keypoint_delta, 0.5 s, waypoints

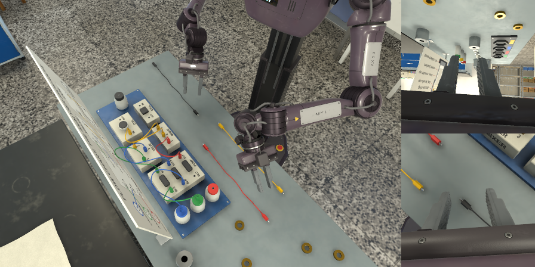R -24 897 750, -7 84 -54, -99 0 13, 46. L 205 836 327, 30 63 -72, 92 0 39, 24. Base. Camera 1046, 1 85 52, 100 -1 0

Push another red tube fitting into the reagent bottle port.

R499500501501500500501500500 L499500501500499500500499500 B500500510
